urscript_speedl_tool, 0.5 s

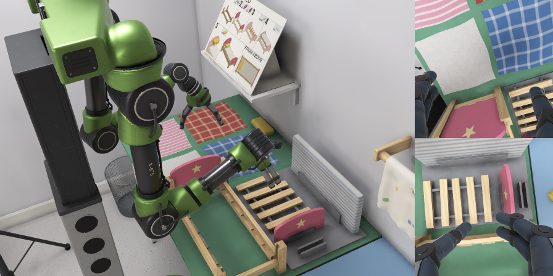R 116 1063 1146, 32 94 11, 41 -3 -91, 34, tips 0 -26 145, 12 25 147, -12 25 147. L -108 1058 1469, 0 100 0, 100 0 -1, 126, tips 0 75 145, 12 -74 147, -12 -74 147. Base. Camera 1292, -5 61 79, 100 8 0

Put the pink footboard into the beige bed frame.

speedl(in_tool([0.038, 0.110, 0.147, 0.00, 0.00, 0.00]), a=5) # right
rq_move(188) # right
set_thumb([0.000, 0.000, 0.000]) # right
set_index([0.000, 0.000, 0.000]) # right
set_middle([0.000, 0.000, 0.000]) # right
speedl(in_tool([0.000, 0.001, 0.000, 0.00, 0.00, 0.00]), a=5) # left
rq_move(0) # left
set_thumb([0.000, 0.000, 0.000]) # left
set_index([0.000, 0.000, 0.000]) # left
set_middle([0.000, 0.000, 0.000]) # left
set_base([0.000, 0.000, 0.000])
